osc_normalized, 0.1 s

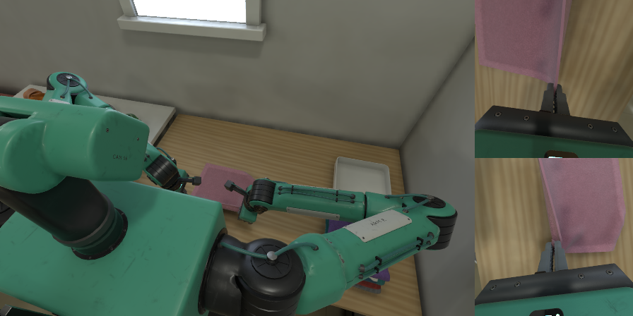R 363 -114 79, 15 38 -91, 99 0 16, 4. L 363 106 81, 17 -5 -98, -99 1 -17, 3. Base. Camera -28 -255 871, 60 22 -77, 28 -96 -5

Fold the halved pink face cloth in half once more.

[-0.018, 0.015, 0.015, -0.005, 0.047, 0.000, 1.00, -0.022, 0.017, 0.015, 0.006, 0.047, -0.001, 0.99, 0.000, 0.000, 0.000]
